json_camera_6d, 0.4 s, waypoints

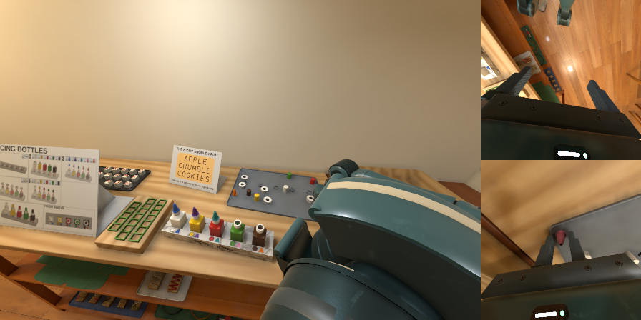R 315 199 603, 4 80 60, -94 -18 29, 28. L -318 210 113, 0 85 52, -67 39 -63, 110. Base. Head -48 31. Camera 518, 0 -85 -52
{"right": {"position": [0.315, 0.199, 0.603], "rotation": [-0.337, 0.580, -0.741, -0.941, -0.175, 0.291], "gripper": 0.028}, "left": {"position": [-0.318, 0.210, 0.113], "rotation": [0.743, 0.350, -0.570, -0.669, 0.389, -0.633], "gripper": 0.110}, "base": [0.000, 0.000, 0.000], "head": [-0.836, 0.550]}

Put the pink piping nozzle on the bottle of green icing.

{"right": {"position": [0.315, 0.204, 0.606], "rotation": [-0.337, 0.582, -0.740, -0.941, -0.176, 0.290], "gripper": 0.028}, "left": {"position": [-0.318, 0.210, 0.113], "rotation": [0.743, 0.350, -0.570, -0.669, 0.389, -0.633], "gripper": 0.110}, "base": [0.000, 0.000, 0.000], "head": [-0.836, 0.550]}
